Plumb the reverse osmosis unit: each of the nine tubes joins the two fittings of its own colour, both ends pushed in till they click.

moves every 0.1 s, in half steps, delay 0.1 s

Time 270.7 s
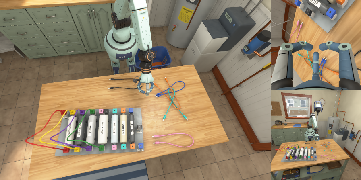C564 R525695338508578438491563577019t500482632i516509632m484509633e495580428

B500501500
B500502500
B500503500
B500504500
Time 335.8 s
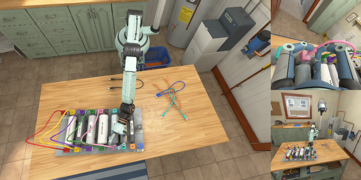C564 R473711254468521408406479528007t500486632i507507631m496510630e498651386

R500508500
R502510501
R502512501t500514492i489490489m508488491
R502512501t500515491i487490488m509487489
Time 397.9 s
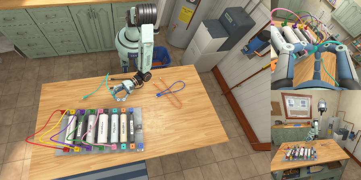C564 R473691324421505438438485577009t500484634i508508632m495509632e516612399

R492560467510498510500t500516490i486488487m512487487
R475556469511498508500t500516489i485488486m513487486
R472548474511498506500
R477534483509498504500
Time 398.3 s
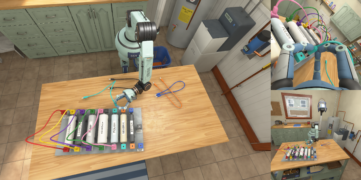C564 R472703318421503438440476576008t500485633i507508632m495509632e515622394

R487518490505500504500t500515490i487489488m511488488
R494510495503500502500t500513492i490490491m508489491
hold
R498502499
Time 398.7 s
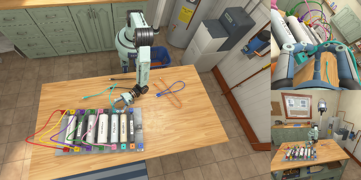C564 R469708315421503439440471575008t500485634i507508632m495509632e513628392

hold
hold
hold
hold
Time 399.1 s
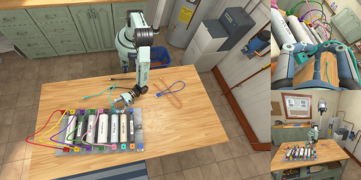C564 R468708315421504438440471575008t500485634i508508632m495509632e513628392

hold
hold
hold
R502500501
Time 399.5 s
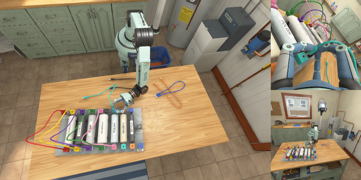C564 R468708315421504438440471575008t500485634i508508632m495509632e513628392

R507500500503500502500
R513500500506500505500
hold
R503502500
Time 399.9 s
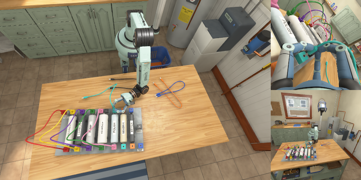C564 R470708315421504439441468574008t500485634i508508632m495509632e514628392

R500504500
R500506500
R496508499
R493508500
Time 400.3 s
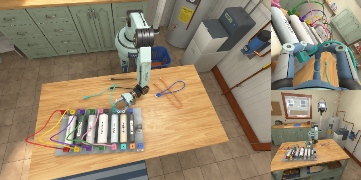C564 R470709315421504439441467574008t500485634i508508632m495509632e514628391

R493508500
R497508500
R500508500
R503508500
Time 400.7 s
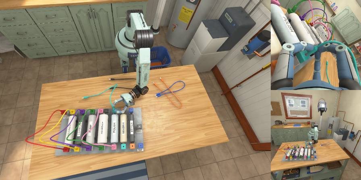C564 R469711315421504439441467574008t500485634i508508632m495509632e514630391

R503510500t500514491i488489489m509488489
R502512501t500515490i487488487m511487488
Rt500517489i485487485m512486486
hold
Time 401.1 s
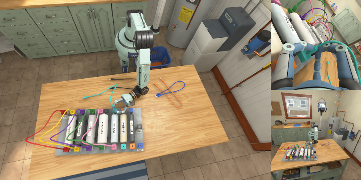C564 R469713315421503439441467574009t500485634i508508632m495509632e514632390

hold
hold
R501502498506500492500t500519486i482486482m515485482
R503502500512500484500t500524481i477483473m521482474
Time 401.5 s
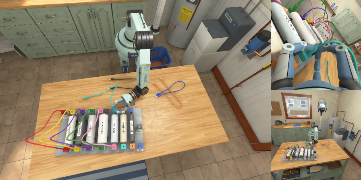C564 R469713315421504439441467574008t500485634i508508632m495509632e514630391

R502502501516498482500t500525480i476482472m521481472
R502502501517498480500m521480472
R503502502515500479500t500525479i475482472
R502504504515500479500
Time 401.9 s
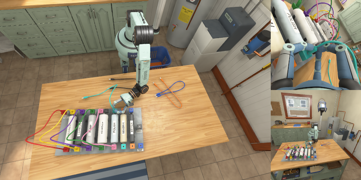C564 R469713315423519439436468570008t500485634i508507632m498510631e513624393

R502512504
R502518504506500495500t500526478m520480472
R504526505
R504532505
